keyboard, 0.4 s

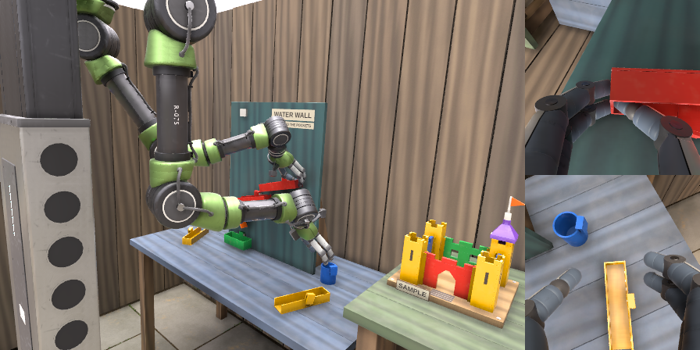R 195 426 981, 51 82 26, 45 0 -89, 63, tips 0 -41 146, 12 39 146, -12 40 147. L 140 238 1177, 61 74 29, -64 25 72, 0, tips 0 8 144, 12 -7 146, -12 -6 146. Base. Camera 588, 1 18 98, 100 -4 0

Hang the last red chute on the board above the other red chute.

R> f14 L> thumb 0 17 9 index 0 -15 7 middle 0 -16 8
